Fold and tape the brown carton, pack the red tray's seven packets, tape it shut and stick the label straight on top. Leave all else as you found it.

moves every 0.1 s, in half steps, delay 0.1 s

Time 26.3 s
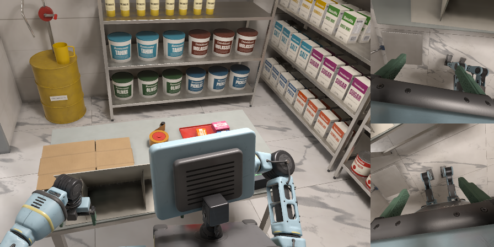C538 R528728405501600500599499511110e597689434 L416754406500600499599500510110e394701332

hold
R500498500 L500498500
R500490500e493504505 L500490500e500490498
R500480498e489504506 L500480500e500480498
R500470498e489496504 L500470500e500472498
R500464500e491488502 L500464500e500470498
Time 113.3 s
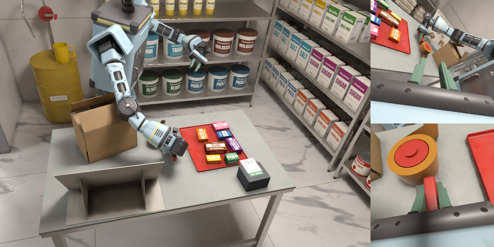C538 R492768543471566570592500539022e441706531 L525712647468532411414451513045e499703759

R498380500504500501500e469448460 L546498383530498447540e577440405
R504380503502498498500e476444463 L561480393528484448540
R512382502501496492500e486440469 L571460401527472454536
R533390500499490475500e498448477 L576442410523458462500
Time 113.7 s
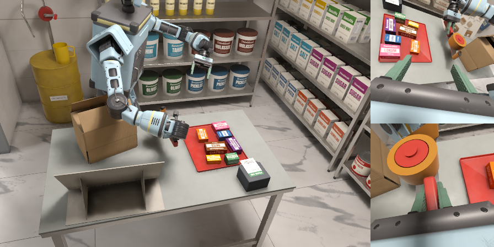C538 R493743543472566569592497540022e435694523 L537709623493558419401484497102e514688739

R558392497496484458500 L572430422520452467500
R576400498494478446500 L545456456512468482500
R588398496491476439500 L519482487
R592398497487474437500 L506500503500496498500
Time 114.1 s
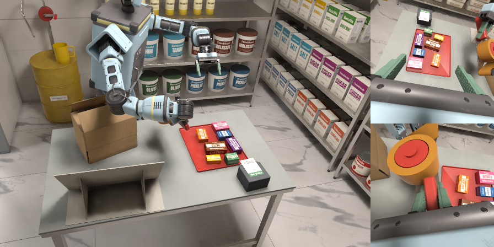C538 R509722542490578561577467555022e439687521 L547699612519565426403500475109e519676727

R592398497485474438500
R591400495480472441500
R591400495476472443500
R593398495472470444500
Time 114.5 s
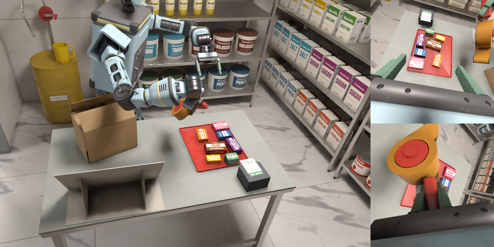C538 R529700541516586549543450575022e449681523 L547699612520564426403500474109e519676727

R591398495469470447500
R591398495467470449500
R591400493462470452500
R591398493457470455500
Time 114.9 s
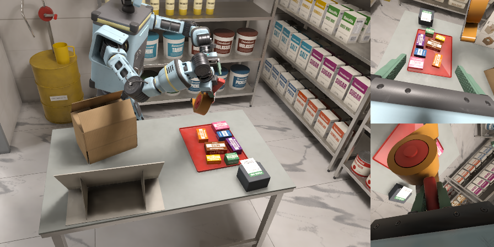C538 R549679539539586532504463593022e462671528 L547699612520564426403500474109e519676727

R591396495453470457500
R591396495451472456500
R584402495455474459500
R552438495472484474500
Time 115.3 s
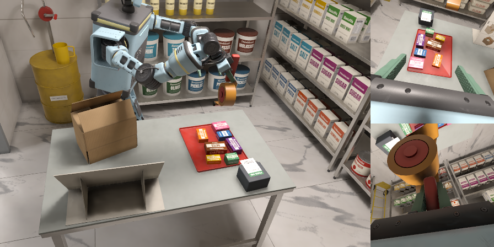C538 R568657538560578515476500597022e473659536 L547699612520564426403500474109e519676727

R519476497
hold
hold
hold
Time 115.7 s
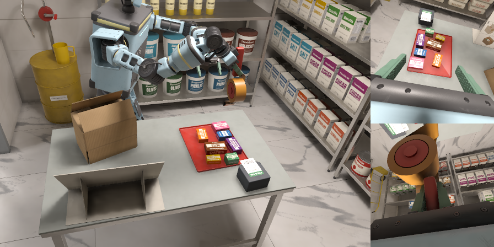C538 R571654537563577513474505597022e474657537 L547699612520564426403500474109e519676727

hold
R500500502 L500500502
R500502502
hold
hold
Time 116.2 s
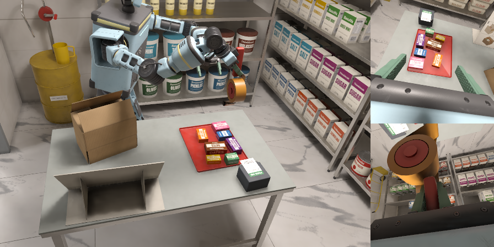C538 R571655537563577513474505597022e474657537 L547699612520564426403500474109e519676727

hold
B500500498
B499501493
B499503485
L498500502 B498505477
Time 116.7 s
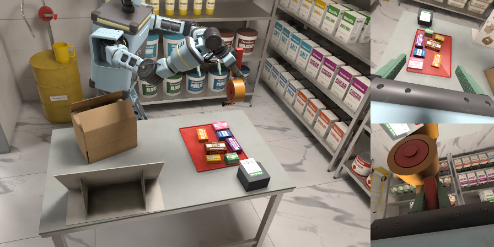C538 R568655535563577512476505597022e471657537 L546699610518564426403500476109e520676726

B497506469
B497507461
B497508454
B497509448
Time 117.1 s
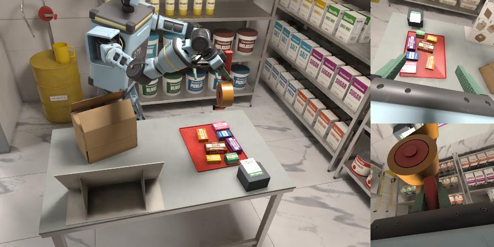C538 R552655522564577504488505599022e456657535 L538699600510564424401500487109e526676718

B496510443
B495511437
B495512431
B495514427
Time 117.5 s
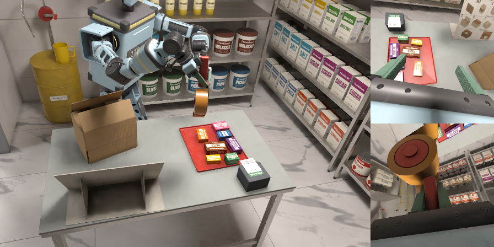C538 R523655506564577492507505600022e431657536 L524699585495564424400500506109e534676702

B495514424
B495514421
B495515419
B494515417
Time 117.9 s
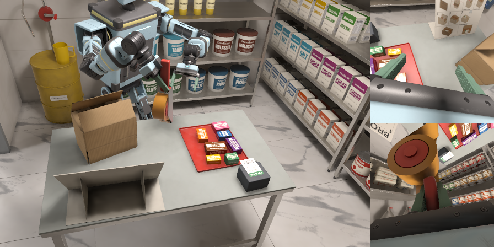C538 R483655493560577477530505595022e401657545 L503699570478564427404500530109e540676682

B494515417
B495515417
B495515419
B495514420
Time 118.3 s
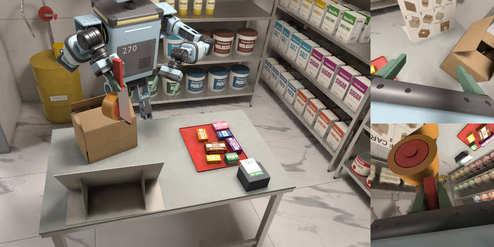C538 R438655491553577463553505585022e372657561 L476699560460564435415500553109e541676659

B495514423
B495513426
B495513430
B495512435
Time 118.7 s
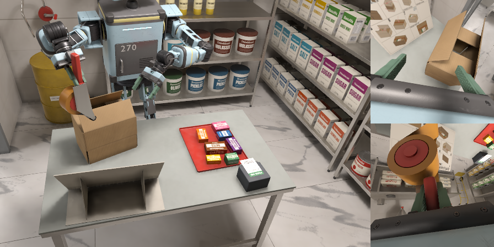C538 R398655498543577452571505571022e350657582 L451699557446564445429500570109e537676639

B496511441
B496509447
B496508452
B497507459
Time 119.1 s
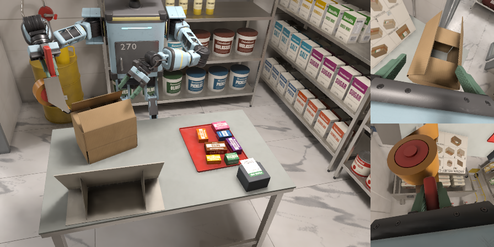C538 R371655509534577446581505558022e337657599 L433699558438564455441500581109e531676625

B498506467
B498505475
B499503482
B499502490
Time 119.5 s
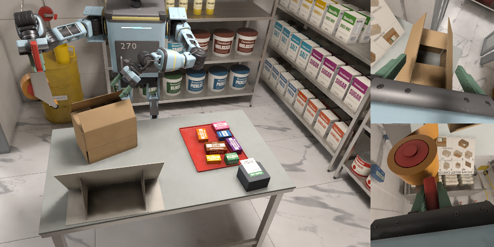C538 R359655516530577443586505551022e332657609 L424699560434564460448500586109e527676618

hold
hold
hold
hold
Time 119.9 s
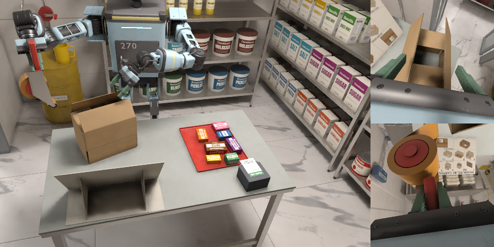C538 R358655517529577443586505551022e331657610 L424699560434564461449500586109e527676618

hold
R506540499
R513584494500498500500
R516606493500496500500
R513590494498496502500
